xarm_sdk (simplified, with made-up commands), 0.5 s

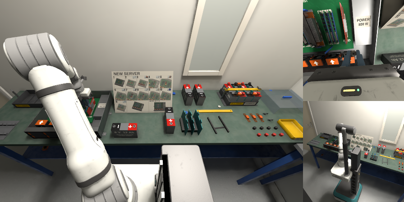R 336 -466 149, -1 1 -100, -100 0 1, 17. Base. Head -90 46. Camera -76 69 737, 0 -70 -72, -100 0 0
arm.set_servo_cartesian([335.6, -465.7, 149.5, 179.6, 0.4, -89.8])
arm.set_gripper_position(128)
base.move(0.0, 0.0, 0.0)
head.move(-89.9, 45.8)

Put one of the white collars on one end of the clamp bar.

arm.set_servo_cartesian([462.8, -473.5, 147.2, 179.9, 0.3, -89.8])
arm.set_gripper_position(111)
base.move(0.3, 0.0, 0.0)
